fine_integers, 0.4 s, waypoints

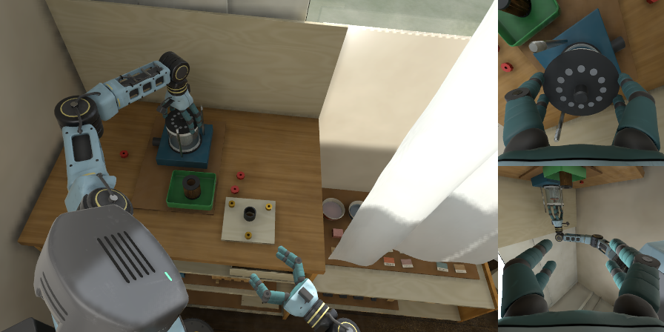R 357 38 220, -25 97 0, -97 -25 0, 80, tips 19 -48 131, 19 48 131, -19 48 131, -19 -48 131. L 388 619 168, 0 0 -100, -43 90 0, 101, tips 18 59 132, 19 -58 132, -19 -59 132, -19 59 133. Base. Camera 137 -150 1052, 33 46 -82, 86 -51 5
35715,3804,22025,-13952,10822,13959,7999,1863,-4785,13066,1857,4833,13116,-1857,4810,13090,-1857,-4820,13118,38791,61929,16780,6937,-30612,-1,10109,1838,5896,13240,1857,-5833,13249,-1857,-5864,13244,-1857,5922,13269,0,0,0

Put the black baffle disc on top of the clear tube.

35719,3807,21984,-13952,10823,13961,8001,1863,-4829,13061,1857,4846,13114,-1857,4844,13087,-1857,-4877,13111,38810,61938,16528,7165,-30578,4,10816,1852,6249,13227,1857,-6190,13240,-1857,-6214,13234,-1857,6166,13253,-2,0,-3
